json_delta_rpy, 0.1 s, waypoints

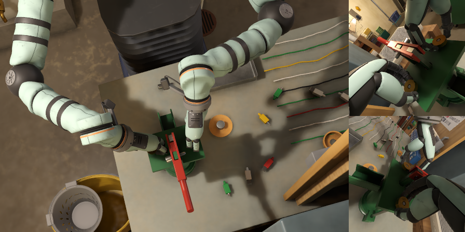R 571 -104 219, 0 -1 -100, 40 92 -1, 22, tips 13 22 104, 20 56 105, 5 57 105. L 570 8 217, -1 0 -100, -96 28 1, 22, tips 13 -23 104, 20 -58 105, 5 -57 105. Base. Camera 879 -21 1303, -33 0 -94, 26 96 -9

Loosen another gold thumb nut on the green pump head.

{"right": {"position": {"x": 0.5, "y": -0.4, "z": 0.0}, "rotation": {"roll": 0.4, "pitch": 0.2, "yaw": 15.8}, "grip": 0.09, "thumb": {"thumb_x": 0.0, "thumb_y": 11.9, "thumb_z": -3.0}, "index": {"index_x": -0.1, "index_y": -5.0, "index_z": -1.0}, "middle": {"middle_x": 0.0, "middle_y": -6.0, "middle_z": -2.0}}, "left": {"position": {"x": 0.4, "y": -0.1, "z": 0.6}, "rotation": {"roll": 0.0, "pitch": -0.2, "yaw": 15.8}, "grip": 0.07, "thumb": {"thumb_x": 2.5, "thumb_y": -15.4, "thumb_z": -4.8}, "index": {"index_x": -0.9, "index_y": 8.1, "index_z": -2.0}, "middle": {"middle_x": 0.0, "middle_y": 7.8, "middle_z": -2.8}}, "base": {"forward": 0.3, "left": -0.1, "turn_left": 0.0}}
